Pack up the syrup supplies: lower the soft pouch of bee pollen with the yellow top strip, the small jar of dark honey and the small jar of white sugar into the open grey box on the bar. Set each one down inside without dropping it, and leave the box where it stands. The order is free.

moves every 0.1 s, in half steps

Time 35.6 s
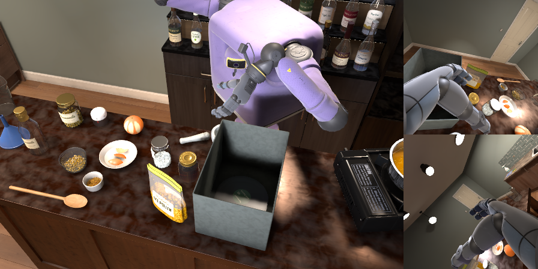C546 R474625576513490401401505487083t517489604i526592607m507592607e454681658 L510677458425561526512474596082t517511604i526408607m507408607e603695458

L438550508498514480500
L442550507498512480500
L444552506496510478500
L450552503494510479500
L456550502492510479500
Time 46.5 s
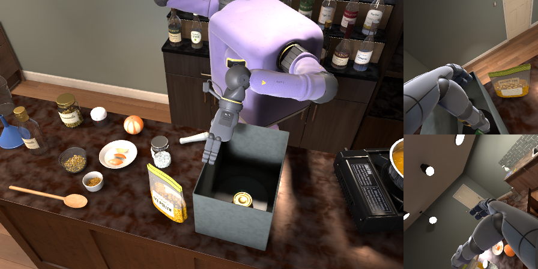C546 R474625576513490401401505487083t517489604i526592607m507592607e454681657 L504687422482598505524500597082t517509605i526410607m507410607e590668462

L424502573500520500500e453480511
L424510573500518500500e451486511
L426520571500518500500e449494510
L425528569500520500500e449498510
L427536569500520502500e449502510
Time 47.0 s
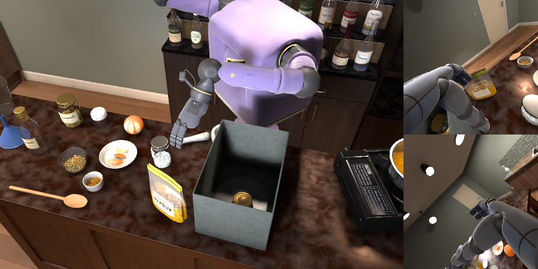C546 R474625576513490401401505487083t517489604i526592607m507592607e454681657 L483693441483598508541500591082t517509605i526410607m507410607e577665465

L433540566500518502500
L440542558500514500500
L444542551500512500500
L457538543500508502500
L469530532500504502500
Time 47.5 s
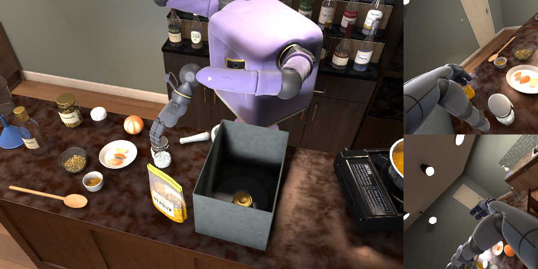C546 R474625576513490401401505487083t517489604i526592607m507592607e454681657 L468705455484598510551500586082t517509605i526410607m507410607e565668467

L480522522500502500500
L483518519500502500500
L488514514
L492508510
L497502507
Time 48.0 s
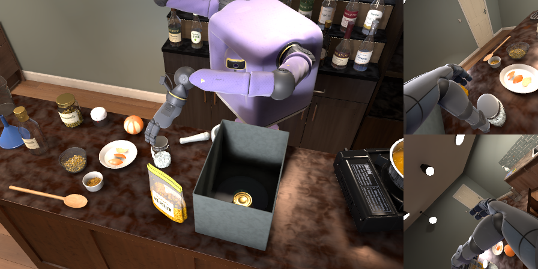C546 R474625576513490401401505487083t517489604i526592607m507592607e454681657 L464709459484598510552500585082t517509605i526410607m507410607e560670469

hold
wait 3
L502498500
hold
hold
hold
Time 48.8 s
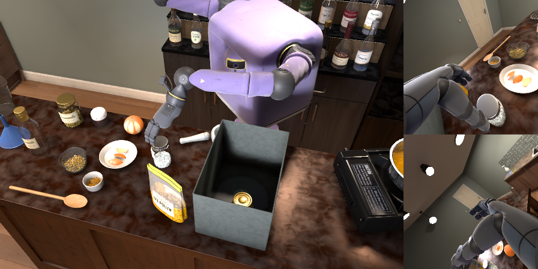C546 R474625576513490401401505487083t517489604i526592607m507592607e454681657 L464709459484598510552500585082t517509605i526410607m507410607e560670469

L501516504e494498503
L496538509t500492501i500505500m500505500e490508502
L492554512t500486501i500511500m500511500
L490562512t500487501i500511500m500511500
L492554510t500490500i500511500m500511500
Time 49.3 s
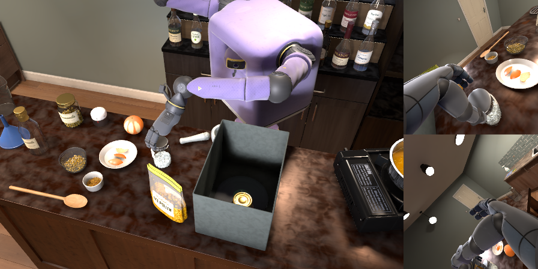C546 R474625576513490401401505487083t517489604i526592607m507592607e454681657 L462721460484598510552500585062t517497606i526419607m507419607e558673468

L495540507t500490500i500511500m500511500
L498522502t500502500i500511500m500511500
L500506500t500496500i500501500m500499500
Lt500483499i500506499m500499500
Lt501471496i500511497m500501499
